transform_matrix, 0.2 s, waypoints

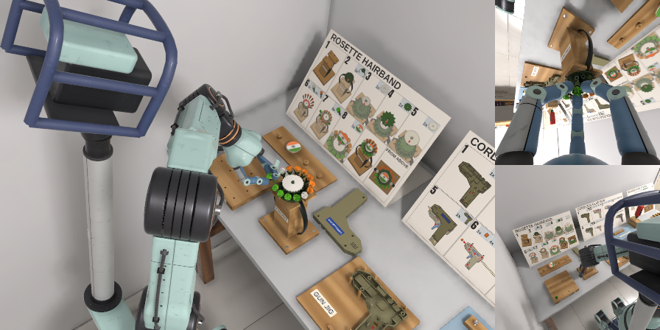R 325 152 1018, 44 -37 -82, 90 12 43, 14, tips 0 -16 146, 13 7 146, -12 7 146. Base. Camera -145 -451 1959, 36 53 -76, 83 -56 0
matrix: 0.062 0.896 0.440 0.325 0.922 0.118 -0.369 0.152 -0.382 0.429 -0.819 1.018; gripper: 0.014; thumb: 0.000 -0.016 0.146; index: 0.013 0.007 0.146; middle: -0.012 0.007 0.146
base: 0.000 0.000 0.000

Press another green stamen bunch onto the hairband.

matrix: 0.062 0.896 0.440 0.329 0.921 0.118 -0.370 0.150 -0.384 0.429 -0.818 1.010; gripper: 0.000; thumb: 0.000 -0.014 0.145; index: 0.011 0.006 0.145; middle: -0.010 0.006 0.145
